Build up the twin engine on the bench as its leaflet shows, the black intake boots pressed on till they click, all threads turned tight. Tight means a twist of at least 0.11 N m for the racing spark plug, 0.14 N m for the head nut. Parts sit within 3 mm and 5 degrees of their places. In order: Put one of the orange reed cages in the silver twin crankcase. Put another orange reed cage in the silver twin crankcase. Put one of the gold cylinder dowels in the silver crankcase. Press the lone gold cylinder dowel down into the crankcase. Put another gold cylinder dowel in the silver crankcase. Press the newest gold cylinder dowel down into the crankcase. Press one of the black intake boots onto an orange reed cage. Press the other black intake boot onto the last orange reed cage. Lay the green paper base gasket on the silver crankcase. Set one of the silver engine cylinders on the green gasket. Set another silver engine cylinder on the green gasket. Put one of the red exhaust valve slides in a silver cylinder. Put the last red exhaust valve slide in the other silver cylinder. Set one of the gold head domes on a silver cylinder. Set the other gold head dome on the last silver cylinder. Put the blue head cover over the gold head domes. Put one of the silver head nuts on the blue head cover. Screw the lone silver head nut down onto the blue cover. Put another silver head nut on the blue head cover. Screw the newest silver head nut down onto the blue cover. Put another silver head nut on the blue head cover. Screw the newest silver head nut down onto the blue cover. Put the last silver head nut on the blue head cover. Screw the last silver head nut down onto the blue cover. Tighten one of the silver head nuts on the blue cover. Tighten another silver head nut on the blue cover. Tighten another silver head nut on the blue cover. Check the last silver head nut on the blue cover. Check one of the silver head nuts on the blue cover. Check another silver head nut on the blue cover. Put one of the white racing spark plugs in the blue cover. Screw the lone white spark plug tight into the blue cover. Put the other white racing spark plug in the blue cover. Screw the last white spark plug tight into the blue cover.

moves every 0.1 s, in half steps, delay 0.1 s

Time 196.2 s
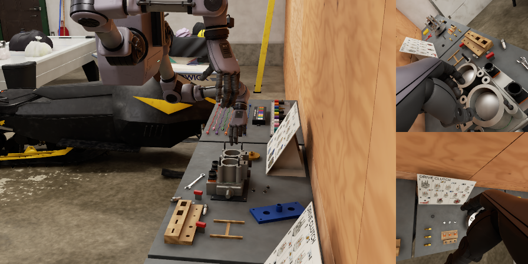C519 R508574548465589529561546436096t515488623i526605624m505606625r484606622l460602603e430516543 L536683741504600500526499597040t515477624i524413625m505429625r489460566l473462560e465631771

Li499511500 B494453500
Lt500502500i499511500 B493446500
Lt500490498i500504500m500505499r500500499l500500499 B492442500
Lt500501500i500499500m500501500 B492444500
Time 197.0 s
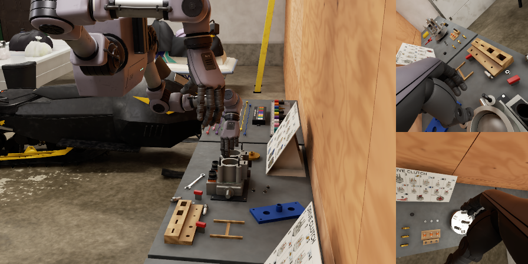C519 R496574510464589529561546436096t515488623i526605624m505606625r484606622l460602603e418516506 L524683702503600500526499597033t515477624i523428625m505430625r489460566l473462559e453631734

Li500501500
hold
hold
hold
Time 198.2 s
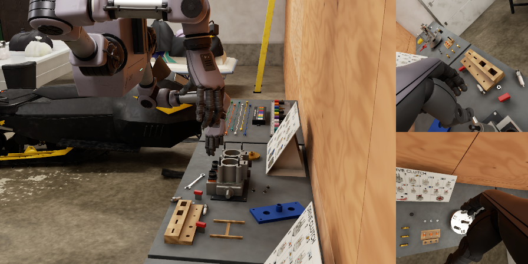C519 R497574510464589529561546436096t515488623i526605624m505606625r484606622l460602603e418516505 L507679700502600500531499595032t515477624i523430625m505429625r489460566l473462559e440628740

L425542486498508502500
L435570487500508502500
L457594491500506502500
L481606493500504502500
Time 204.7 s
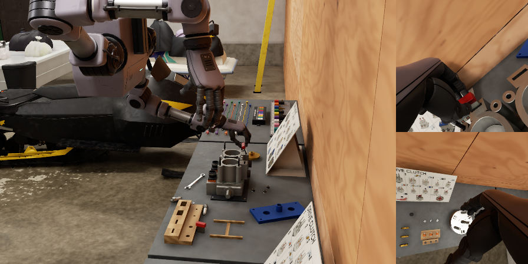C519 R497574510464589529561546436096t515488623i526605624m505606625r484606622l460602603e418516505 L545688738537593510408535517011t515468624i521442625m505442625r488457555l472460551e429628738

hold
L500502500500500504500
L504502500503500512500
L508500497503500518500
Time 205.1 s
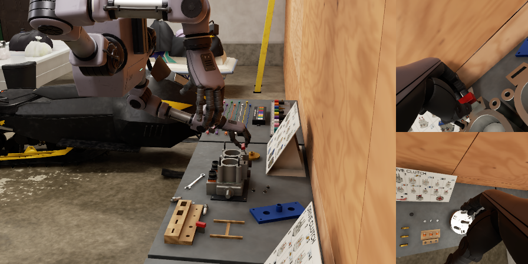C519 R497574510464589529561546436096t515488623i526605624m505606625r484606622l460602603e418516505 L546689738535593510407533517011t515468624i521442625m505442625r488457555l472460551e429628738

L510498497504500522500
L512498497504500524500
L514498497504500524500
L514502497502500526500
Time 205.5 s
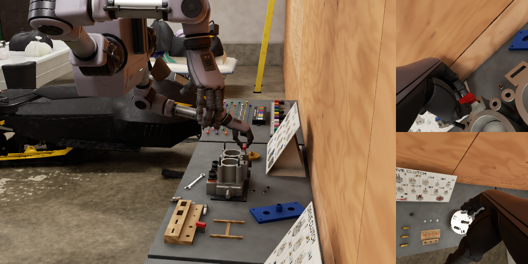C519 R497574510464589529561546436096t515488623i526605624m505606625r484606622l460602603e418516505 L547689738520597513403517517011t515468624i521442625m505442625r488457555l472460551e434629738

L514504497500500526500
L512504501491502519500
L505504508485502509500
L503504512484500503500
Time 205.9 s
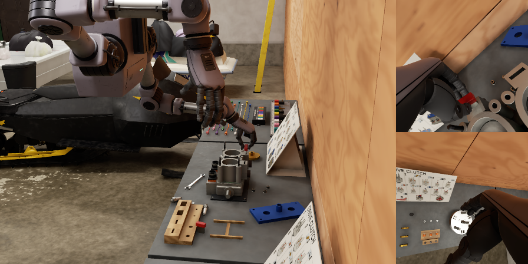C519 R497574510464589529561546436096t515488623i526605624m505606625r484606622l460602603e418516505 L549690738505599509402503518011t515468624i521442625m505442625r488457555l472460551e443630737

L503504508486498501500
L502502504
L500500504498500500500
hold
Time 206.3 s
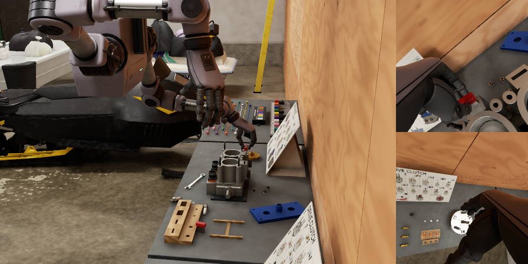C519 R497574510464589529561546436096t515488623i526605624m505606625r484606622l460602603e418516505 L549690739503600501402503517011t515468624i521442625m505442625r488457555l472460551e445627741

hold
hold
L500508500
L500518500t502487497i499507498m500505498
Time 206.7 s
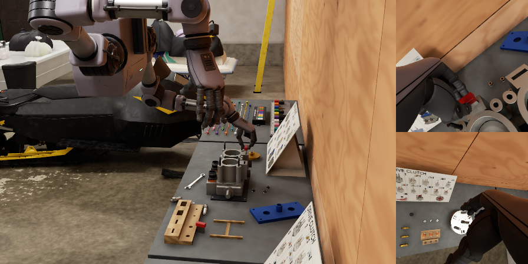C519 R497574510464589529561546436096t515488623i526605624m505606625r484606622l460602603e418516505 L549691739503600501402503517011t515468624i521442625m505442625r488457555l472460551e445627741

L500524498t501496499i500502499m500502499
L500522500t500500499i500499500m500499500
L500514500t500501500
Li500499500m500499500
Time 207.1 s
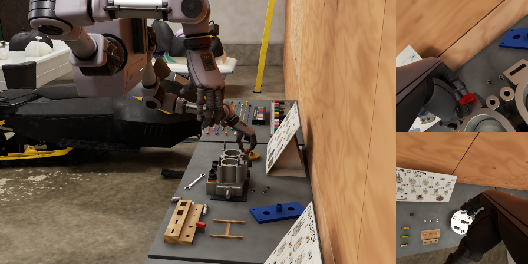C519 R497574510464589529561546436096t515488623i526605624m505606625r484606622l460602603e418516505 L549695739503600501402503517014t515470624i521441626m505441625r488457555l472460551e445629739

Lt500501500i500499500m500499500
L500500500t500502500i500497500m500497500
Lt500506500i501493500m500493500r500501503l500501502
Lt500505500i501493500m500493500r500501505l500501504
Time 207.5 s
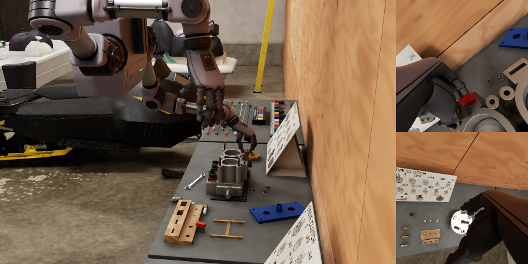C519 R497574510464589529561546436096t515488623i526605624m505606625r484606622l460602603e418516505 L549695739503600501402503517017t515472624i522439626m505439625r488457555l472460551e445629738

Lt500502500r500501505l500501504
L500496500t500499500r500501506l500501505
L500476500500498500500r500501505l500501504
L500452500500494500500t499500500i500499500m500498500r500501505l500501504
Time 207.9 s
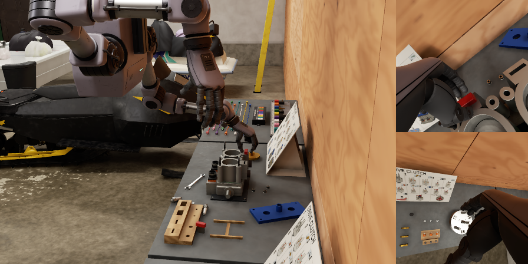C519 R497574510464589529561546436096t515488623i526605624m505606625r484606622l460602603e418516505 L549695739503600501402503517027t515475624i522433626m505433625r489459562l473461556e445629738

L500438500500484502500t500502500i500497500m500497500
L500434500498474502500
L500446500498472500500
L500458500500474500500t500501500
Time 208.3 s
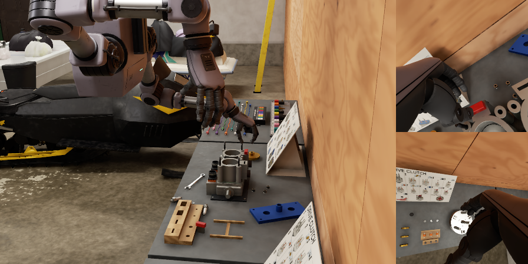C519 R497574510464589529561546436096t515488623i526605624m505606625r484606622l460602603e418516505 L549682739503600501400502504031t515476624i523430626m505430625r489460566l473462559e443626743

L500478500
L500494500500496500500
hold
hold
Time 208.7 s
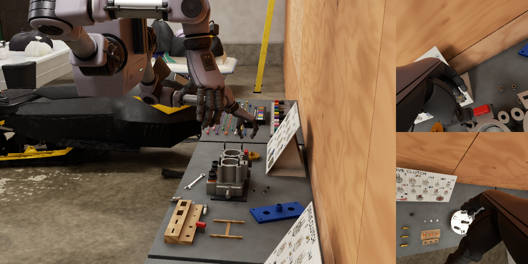C519 R497574510464589529561546436096t515488623i526605624m505606625r484606622l460602603e418516505 L549678739503600502400503494031t515476624i523430626m505430625r489460566l473462559e442625744

hold
B499496500
B497488500
L500502496 B494478500
B491468501
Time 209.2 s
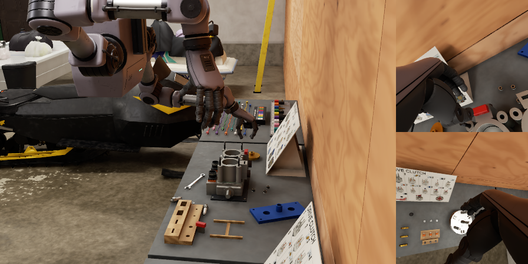C519 R496574508464589529561546436096t515488623i526605624m505606625r484606622l460602603e417516503 L549678738503600502400503495031t515476624i523430626m505430625r489460566l473462559e442625742

B489459501
B488452501
B486446501
B484442501
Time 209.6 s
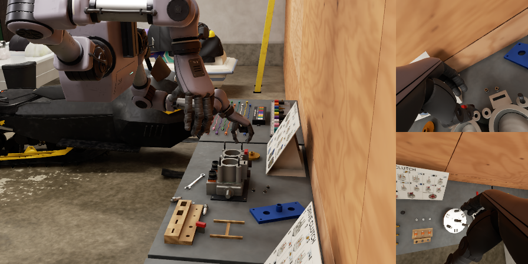C519 R489574493464589529561546436096t515488623i526605624m505606625r484606622l460602603e410516488 L542678722503600501400503494031t515476624i523430626m505430625r489460566l473462559e435625726

B483436501
B482433501
B482432501
B482433501
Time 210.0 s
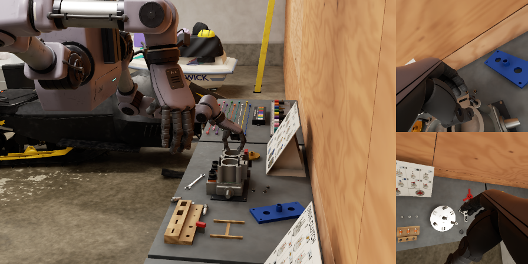C519 R478574468464589529562546436096t515488623i526605624m505606625r484606622l460602603e400516462 L530678697503600502400503494031t515476624i523430626m505430625r489460566l473462559e423625701

B483435501
B483435501
B484439501
B485444501
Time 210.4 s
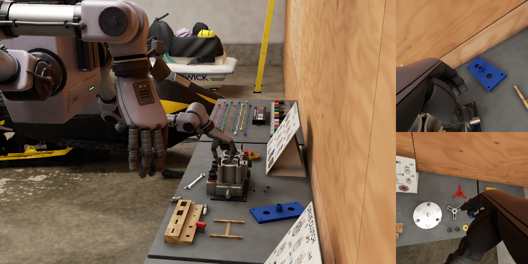C519 R467574441464589529562546436096t515488623i526605624m505606625r484606622l460602603e388516435 L518678670502600501400503494031t515477624i523430626m505430625r489460566l473462559e411625674

B487450500
B488457500
B490465501
B493474501
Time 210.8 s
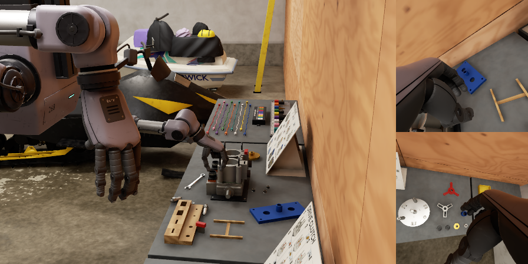C519 R457574418464589529562546436096t515488623i526605624m505606625r484606622l460602603e378516411 L508678648503600501400503494031t515477624i523430626m505430625r489460566l473462559e400625650

B496483500
B498492500
hold
hold
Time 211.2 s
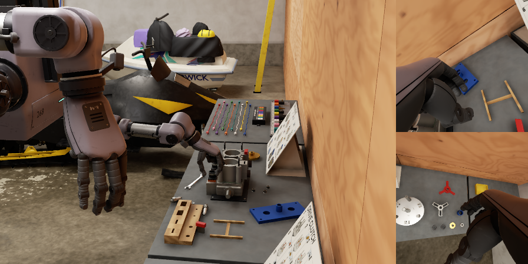C519 R455574413464589529562546436096t515488623i526605624m505606625r484606622l460602603e376516407 L505678642503600502400503493031t515477624i523430626m505430625r489460566l473462559e398625646

hold
hold
L498512496500490500500
L493524490500480500500
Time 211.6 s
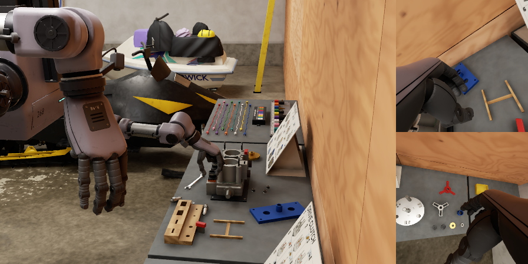C519 R455574413464589529562546436096t515488623i526605624m505606625r484606622l460602603e376516407 L505678643503600502400503493031t515477624i523430626m505430625r489460566l473462559e398625646

L489542483498466500500
L485556481498452502500
L482570475500442502500
L478580472500436502500
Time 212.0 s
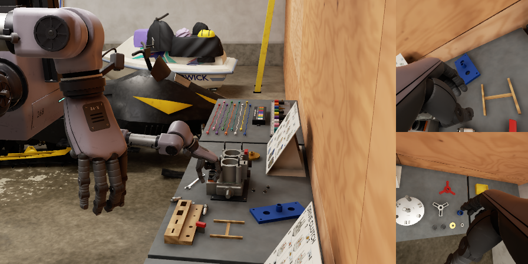C519 R455574413464589529562546436096t515488623i526605624m505606625r484606622l460602603e376516407 L502688639501600501406501465031t515477624i523430626m505430625r489460566l473462559e397636628

L477584468500432500500
L478580470500434500500
L482572471500440500500
L484562477500448500500
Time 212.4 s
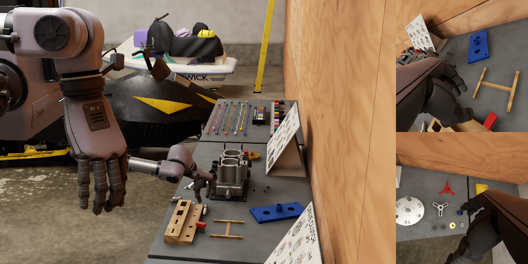C519 R455574413464589529562546436096t515488623i526605624m505606625r484606622l460602603e376516407 L498703634500600500430501429032t515477624i523430626m505430625r489460566l473462559e400641612

L489548483500460500500
L491532489498472500500
L494516494500486500500
L498506498500494502500
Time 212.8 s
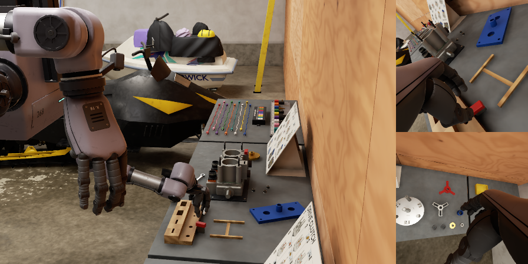C519 R455574413464589529562546436096t515488623i526605624m505606625r484606622l460602603e376516407 L495714630500600500454500411032t515477624i523430626m505430625r489460566l473462559e405642603

hold
L502498502500500500500
hold
hold
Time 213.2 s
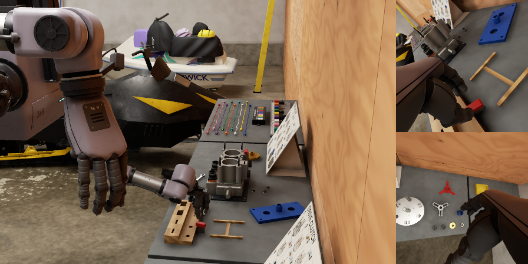C519 R455574413464589529562546436096t515488623i526605624m505606625r484606622l460602603e376516407 L495714629500600500457500410032t515477624i523430626m505430625r489460566l473462559e406642602

L498516502
L498532502500498500500
L498538502
L500536500t500498500i500503500m500502500
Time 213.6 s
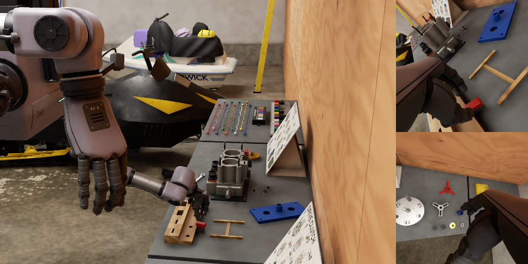C519 R455574413464589529562546436096t515488623i526605624m505606625r484606622l460602603e376516407 L495718630500600500457500410032t515477624i523430626m505430625r489460566l473462559e407642602

L500534500t500495500i499506500m500505500
L498530500t500495500m500505500
L500518500t500495500i499506500m500505500
Lt500496500i499506500m500505500
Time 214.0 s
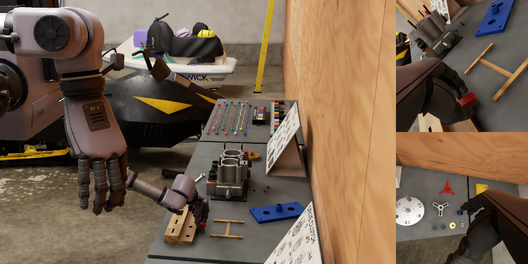C519 R455574413464589529562546436096t515488623i526605624m505606625r484606622l460602603e376516407 L495725630500600500458500409023t515473624i522435626m505434626r489460566l473462559e410642601

Lt500496500i499506500m500505500
Lt500496500i499507500m500506500
Lt500495500i499507500m500506500
Lt500499500i500503499m500501500
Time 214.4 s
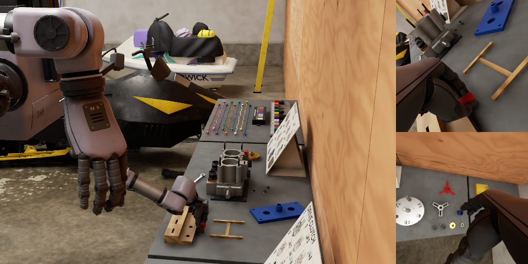C519 R455574413464589529562546436096t515488623i526605624m505606625r484606622l460602603e376516407 L495726630500600500458500409013t515469625i521441626m505440626r489460566l473462559e411642601

Lt501492498i500505498m500502498r500500499l500500499
Lt502484495i499507497m500505497r500500497l500500497
L500496500t502480493i499510496m500508496
L500478500r500500497
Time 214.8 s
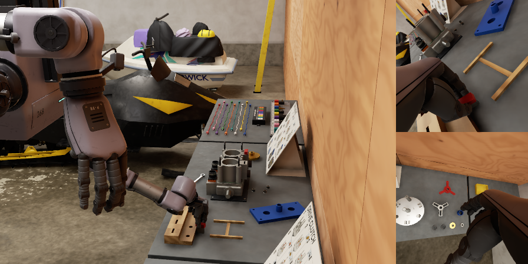C519 R455574413464589529562546436096t515488623i526605624m505606625r484606622l460602603e376516407 L495726630500600500458500409012t515469625i521442626m505441625r489460565l473462558e411642601

L500456500500502500500i499512496m500509497r500500497l500500498
L500440500500512500500l500500498
L500434500500522500500m500509496r500500497l500500498
L500428502500536500500l500499498
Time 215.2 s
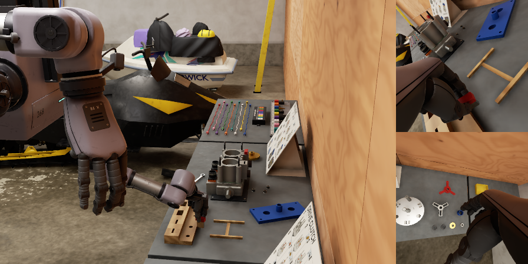C519 R455574413464589529562546436096t515488623i526605624m505606625r484606622l460602603e376516407 L495718630500600500454500411011t515468624i521442626m505441626r489460561l473462555e406642602

L500424502500546500500r500499497l500499498
L500424502500550500500
L500428500500550500500i499511496r500499498l500499498
L500438498500542500500
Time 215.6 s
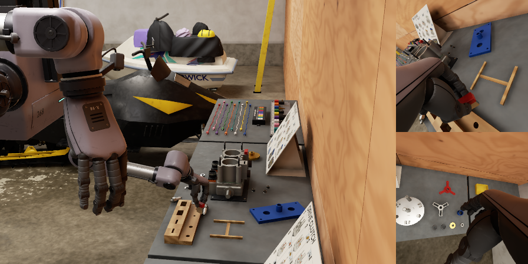C519 R455574413464589529562546436096t515488623i526605624m505606625r484606622l460602603e376516407 L495702630500600500430500429011t515468624i521443626m505442625r488459558l473461553e396641610

L500456500500530500500m500508497r500499498l500499498
L500478500498516500500
L500492500
hold
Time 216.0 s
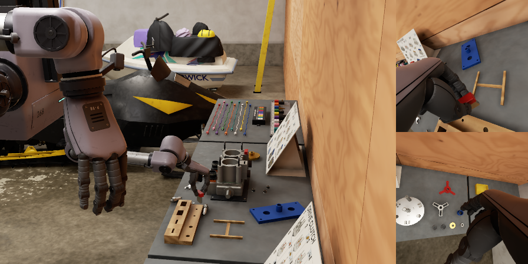C519 R455574413464589529562546436096t515488623i526605624m505606625r484606622l460602603e376516407 L495692630500600500415500447011t515468624i521443626m505442626r488458556l472460551e392639618

hold
B500501500
B501507500
B502518500
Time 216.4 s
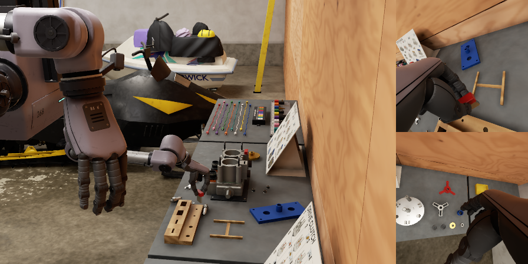C519 R455574413464589529562546436096t515488623i526605624m505606625r484606622l460602603e376516407 L495692630500600500415500447011t515468624i521443626m505442626r488458556l472460551e392639618

B504531499
B505543499
B506552499
B507559498
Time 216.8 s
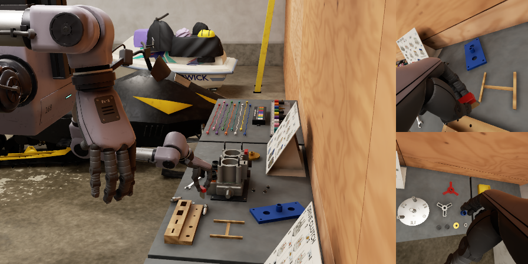C519 R458574424464589529562546436096t515488623i526605624m505606625r484606622l460602603e379516418 L498692641500600500415500447011t515468624i521443626m505442626r488458556l472460551e395639630

B507563498
B507565498
B507563499
B507558499
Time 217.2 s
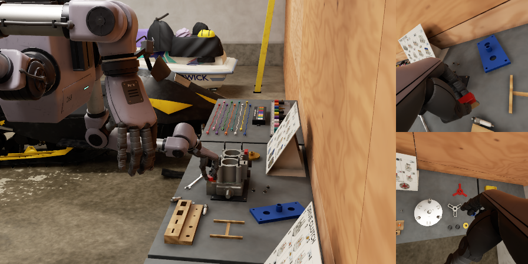C519 R464574450464589529562546436096t515488623i526605624m505606625r484606622l460602603e385516444 L505692666500600500415500448011t515468624i521443626m505442626r488458556l472460551e402639655

B506551499
B505542498
B503529499
B502517500
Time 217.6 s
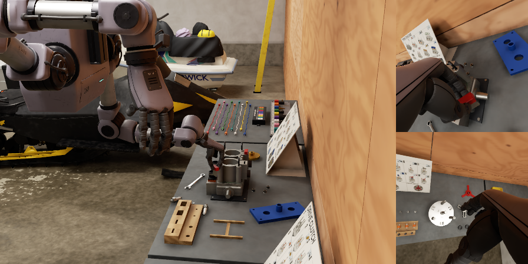C519 R470574471464589529561546436096t515488623i526605624m505606625r484606622l460602603e391516466 L512692688500600500414500448011t515468624i521443626m505442626r488458556l472460551e409639677

hold
hold
hold
hold
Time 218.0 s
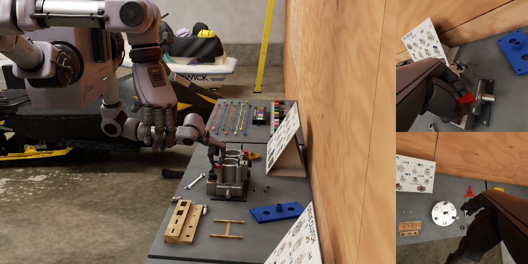C519 R471574475464589529561546436096t515488623i526605624m505606625r484606622l460602603e392516470 L513692691500600500414500448011t515468624i521443626m505442626r488458556l472460551e410639681

hold
hold
L508480505500508500500
L519458513500518500500
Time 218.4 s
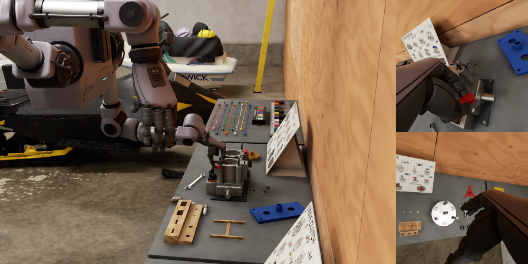C519 R471574475464589529561546436096t515488623i526605624m505606625r484606622l460602603e392516470 L513692691500600500414500448011t515468624i521443626m505442626r488458556l472460551e410639681

L536436523500530500500
L548424530500538500500
L561430539500542500500
L565444543500542500500
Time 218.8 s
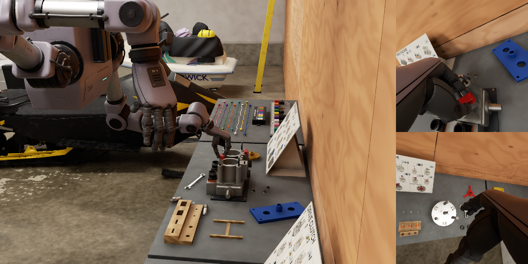C519 R471574475464589529561546436096t515488623i526605624m505606625r484606622l460602603e392516470 L521678697500600500405500470011t515468624i521443626m505442626r488458556l472460551e418632698

L561466539500534500500
L551486532500526500500
L548498530500522500500
L551508532500522498500
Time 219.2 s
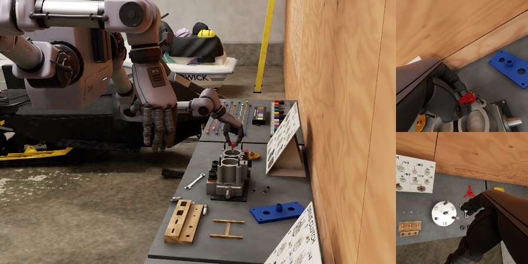C519 R471574475464589529561546436096t515488623i526605624m505606625r484606622l460602603e392516470 L533672704500600500400500492011t515468624i521443626m505442626r488458556l472460551e427626706

L553532534500526498500
L546556531500528500500
L529564518502522500500
L510556505502512498500
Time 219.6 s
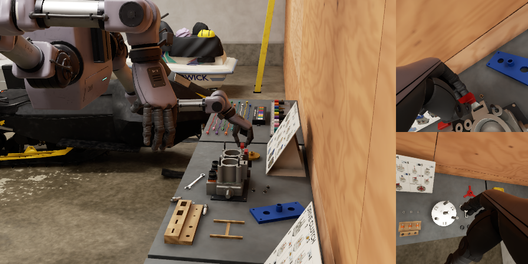C519 R471574475464589529561546436096t515488623i526605624m505606625r484606622l460602603e392516470 L543679711500600500401500511011t515468624i521443626m505442626r488458556l472460551e439625704

L498536500502506500500
L500512500500502500500
hold
hold
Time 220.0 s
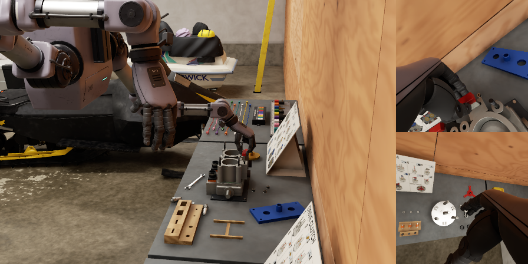C519 R471574475464589529561546436096t515488623i526605624m505606625r484606622l460602603e392516470 L545686712500600500401500517011t515468624i521443626m505442626r488458556l472460551e443625700

L498500500
hold
L498500500502500498500t503482495m500508496r500499500
L496500500503498490500
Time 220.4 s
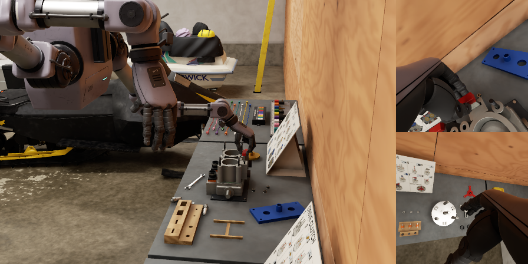C519 R471574475464589529561546436096t515488623i526605624m505606625r484606622l460602603e392516470 L545686712500600500401500516011t515468624i521443626m505442626r488458556l472460551e443625700

L492502499503498482500
L488506499504496476500
L486504497506496469500
L484506495506496467500
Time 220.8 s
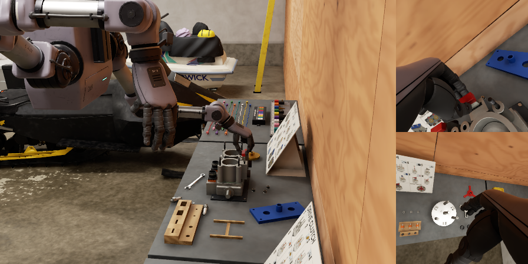C519 R471574475464589529561546436096t515488623i526605624m505606625r484606622l460602603e392516470 L544687712512599503402511515011t515468625i521443626m505442625r488457556l472460551e436627701

L484506497506496467500
L488504499506496471500
L490504499504498476500
L494506498503500486500
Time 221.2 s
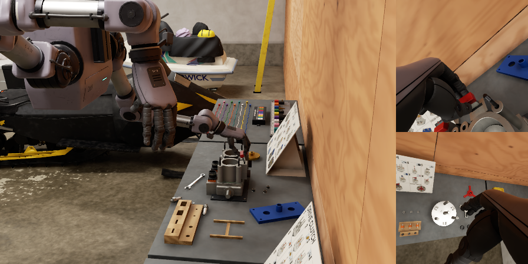C519 R471574475464589529561546436096t515488623i526605624m505606625r484606622l460602603e392516470 L541687711534594508406532513011t515468625i521443626m505442625r488457556l472460551e425630701

L498506500
L500506500
L500504500
L502504500500500506500
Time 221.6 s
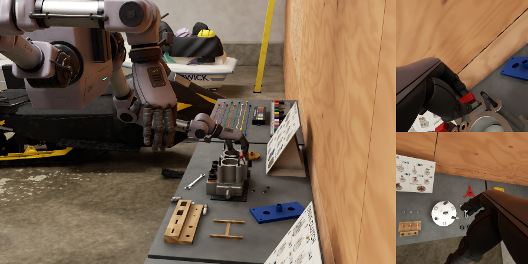C519 R471574475464589529561546436096t515488623i526605624m505606625r484606622l460602603e392516470 L541688711539591509409538514011t515468625i521443626m505442625r488457556l472460551e423631699

L504500500501500512500
L506498498503500518500
L510498497504500522500
L512498495504500524500
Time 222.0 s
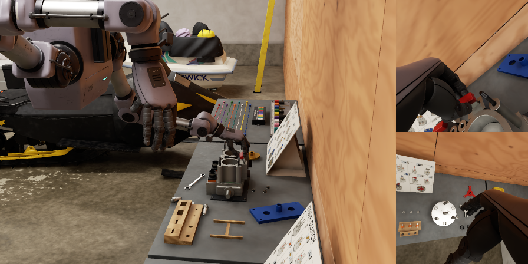C519 R471574475464589529561546436096t515488623i526605624m505606625r484606622l460602603e392516470 L541689711532594510406531514011t515468625i521443626m505442625r488457556l472460551e425631699

L512498497504500524500
L514502497502500526500
L514504499500500526500
L512504503493500519500
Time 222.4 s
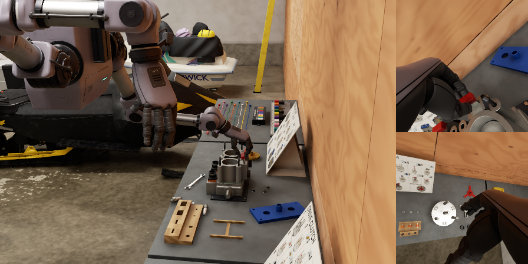C519 R471574475464589529561546436096t515488623i526605624m505606625r484606622l460602603e392516470 L543689711515598512402514514011t515468625i521443626m505442625r488457556l472460551e433630697

L507504508487500509500
L503504510484500503500t501481494
L503504508484500503500
hold
